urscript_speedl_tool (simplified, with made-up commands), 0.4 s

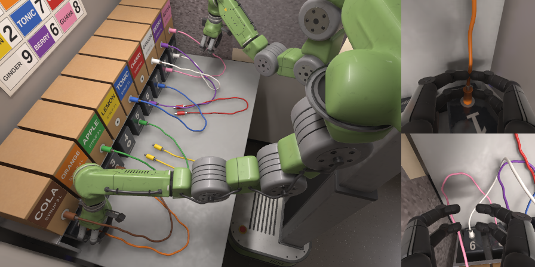R 14 719 954, -13 99 7, -45 0 -89, 24, tips 18 -20 131, 18 20 131, -18 20 131, -18 -20 131. L -359 820 187, -21 93 -30, -24 -34 -91, 0, tips 19 9 130, 18 -6 130, -18 -14 130, -18 14 130. Base. Camera 1721, -3 83 56, 100 4 0

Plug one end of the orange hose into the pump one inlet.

right: speedl(in_tool([0.000, 0.000, 0.000, 0.00, 0.00, 0.00]), a=5)
right: rq_move(205)
right: set_thumb([0.000, 0.000, 0.000])
right: set_index([0.000, 0.000, 0.000])
right: set_middle([0.000, 0.000, 0.000])
right: set_ring([0.000, 0.000, 0.000])
left: speedl(in_tool([0.011, -0.009, -0.033, 0.02, 0.00, 0.00]), a=5)
left: rq_move(202)
left: set_thumb([0.002, 0.073, 0.030])
left: set_index([0.000, -0.101, 0.048])
left: set_middle([0.000, -0.082, 0.044])
left: set_ring([0.000, 0.081, 0.045])
set_base([0.000, 0.000, 0.000])
